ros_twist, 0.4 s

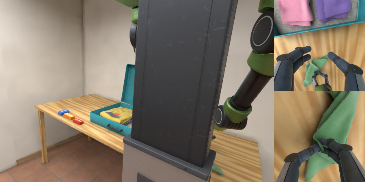R 539 14 29, -25 7 -97, -93 25 26, 0, tips 0 -5 139, 12 7 144, -12 7 143. L 585 246 186, 0 0 -100, 97 -26 0, 41, tips 0 30 146, 12 -28 147, -12 -29 147. Base. Camera -518 -146 636, 81 54 -23, 57 -82 6

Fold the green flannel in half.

right_twist: {linear: {x: -0.004, y: 0.002, z: 0.007}, angular: {x: 0.00, y: 0.00, z: 0.00}}
right_gripper: {position: 0.000}
right_thumb: {thumb_x: 0.000, thumb_y: 0.003, thumb_z: -0.001}
right_index: {index_x: 0.000, index_y: -0.005, index_z: -0.002}
right_middle: {middle_x: 0.000, middle_y: -0.006, middle_z: -0.001}
left_twist: {linear: {x: 0.000, y: 0.000, z: 0.000}, angular: {x: 0.00, y: 0.00, z: 0.00}}
left_gripper: {position: 0.041}
left_thumb: {thumb_x: 0.000, thumb_y: 0.000, thumb_z: 0.000}
left_index: {index_x: 0.000, index_y: 0.000, index_z: 0.000}
left_middle: {middle_x: 0.000, middle_y: 0.000, middle_z: 0.000}
cmd_vel: {linear: {x: 0.000, y: 0.000}, angular: {z: 0.000}}
